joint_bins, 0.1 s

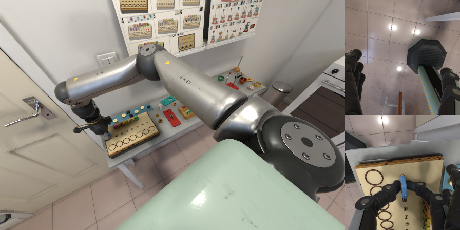R joints 95 1 -110 72 -72 8 169, 581 20 87, 6 -1 -100, 99 -13 6, 1, tips 0 -9 144, 23 78 145, 0 10 145, -23 78 145. L joints -9 123 16 134 -69 26 -124, 368 366 260, 0 0 -100, 0 -100 0, 126, tips 0 76 145, 23 -74 147, 0 -74 147, -23 -74 147. Torso joints 738. Base. Head -37 51. Camera 116 -44 660, 50 -39 -77, -61 -80 0

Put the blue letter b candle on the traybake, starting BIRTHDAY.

127 128 127 127 129 127 128 0 128 128 128 128 128 128 128 128 128 128 128 128 128 128 128 128 128 128 128 255 128 128 128 128 128 128 128 128 128 128 128 128 128 128 128 128 128 128
